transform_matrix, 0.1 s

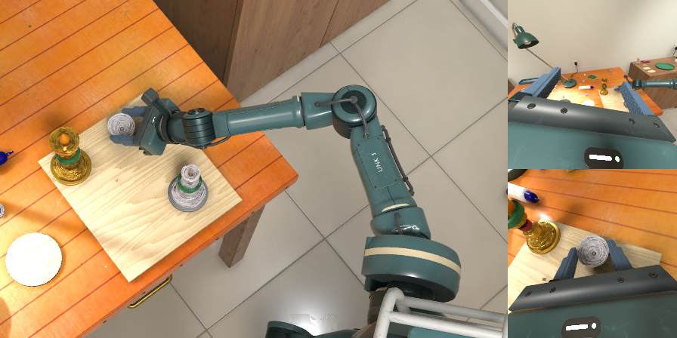R 627 -456 36, 77 -10 -63, -13 -99 -1, 55. L 435 83 494, 67 -74 -7, -73 -62 -29, 110. Base. Camera 410 213 1687, -4 -36 -93, -97 -19 12
right matrix: 0.621 -0.132 0.773 0.627 -0.088 -0.991 -0.098 -0.456 0.779 -0.007 -0.627 0.036; gripper: 0.055
left matrix: -0.175 -0.726 0.665 0.435 -0.245 -0.622 -0.744 0.083 0.954 -0.293 -0.069 0.494; gripper: 0.110
base: 0.000 0.000 0.000

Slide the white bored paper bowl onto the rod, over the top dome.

right matrix: 0.621 -0.132 0.772 0.624 -0.088 -0.991 -0.099 -0.454 0.779 -0.006 -0.627 0.062; gripper: 0.050
